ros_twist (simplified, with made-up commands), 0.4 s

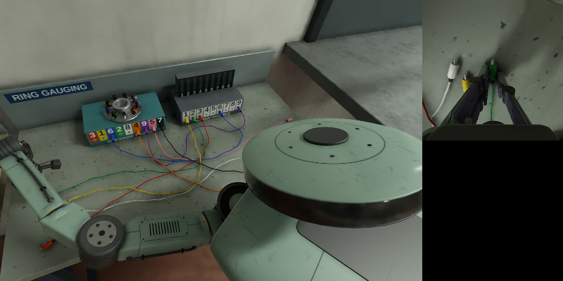R 789 291 21, 0 0 -100, 97 -26 0, 14. Base. Camera 168 288 792, 34 -55 -76, -80 -60 8

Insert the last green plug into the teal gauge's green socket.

twist: {linear: {x: -0.001, y: -0.001, z: 0.016}, angular: {x: 0.00, y: 0.00, z: 0.00}}
gripper: {position: 0.000}
cmd_vel: {linear: {x: 0.000, y: 0.000}, angular: {z: 0.000}}
